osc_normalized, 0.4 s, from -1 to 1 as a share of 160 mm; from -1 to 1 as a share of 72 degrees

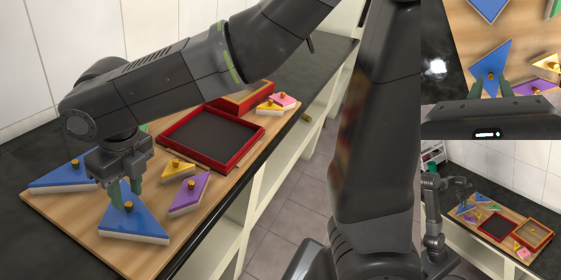R 465 140 89, 0 0 -100, 0 -100 0, 36. Base. Camera 131 382 521, 43 -67 -60, -81 -58 6

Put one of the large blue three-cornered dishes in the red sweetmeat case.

[-0.004, -0.007, -0.112, 0.000, 0.000, 0.000, 0.35, 0.000, 0.000, 0.000]
